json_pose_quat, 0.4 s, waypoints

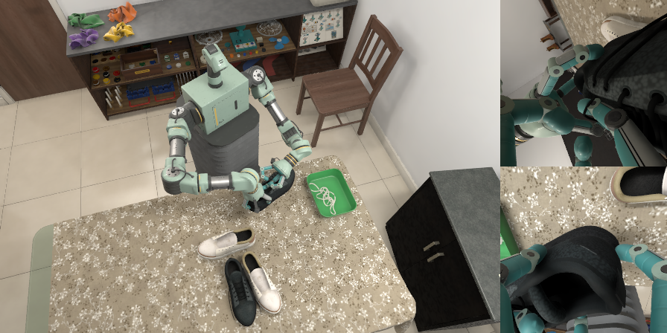R 511 -158 246, -1 21 -98, -85 -52 -10, 91, tips 0 -56 146, 46 23 146, -47 23 147. L 510 -109 301, 3 -94 -33, 0 33 -95, 9, tips 0 0 147, 16 -9 109, -16 -10 109. Base. Camera 994 -568 1564, -41 32 -85, 64 77 -1
{"right": {"position": [0.511, -0.158, 0.246], "rotation": [0.088, -0.869, 0.484, 0.054], "gripper": 0.091, "thumb": [0.000, -0.056, 0.146], "index": [0.046, 0.023, 0.146], "middle": [-0.047, 0.023, 0.147]}, "left": {"position": [0.510, -0.109, 0.301], "rotation": [0.012, -0.010, 0.814, -0.580], "gripper": 0.009, "thumb": [0.000, 0.000, 0.147], "index": [0.016, -0.009, 0.109], "middle": [-0.016, -0.010, 0.109]}, "base": [0.000, 0.000, 0.000]}

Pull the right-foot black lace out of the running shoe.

{"right": {"position": [0.511, -0.158, 0.247], "rotation": [0.091, -0.869, 0.484, 0.056], "gripper": 0.075, "thumb": [-0.001, -0.029, 0.142], "index": [0.026, 0.009, 0.143], "middle": [-0.017, -0.003, 0.137]}, "left": {"position": [0.519, -0.108, 0.327], "rotation": [-0.008, -0.032, 0.747, -0.664]}}
